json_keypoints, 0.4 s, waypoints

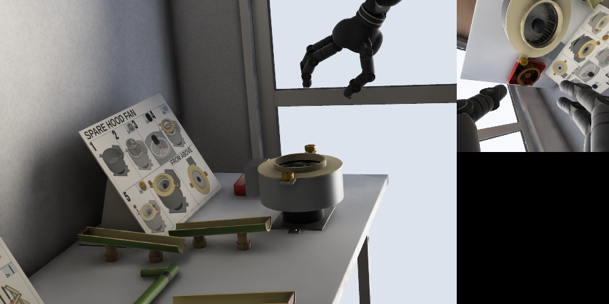R 682 -373 1099, 60 -14 -79, 69 59 42, 85, tips 0 -54 177, 15 53 178, -15 53 178. Base. Camera 38 1237 1412, 48 -84 -26, -87 -48 -9
{"arm": {"points": [610.9, -356.0, 1194.4, 646.2, -403.5, 1077.7, 718.5, -341.8, 1121.3], "thumb": [0.0, -54.0, 176.8], "index": [15.2, 53.0, 178.1], "middle": [-15.2, 53.1, 178.1]}, "base": [0.0, 0.0, 0.000]}

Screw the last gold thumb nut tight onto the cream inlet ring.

{"done": true}
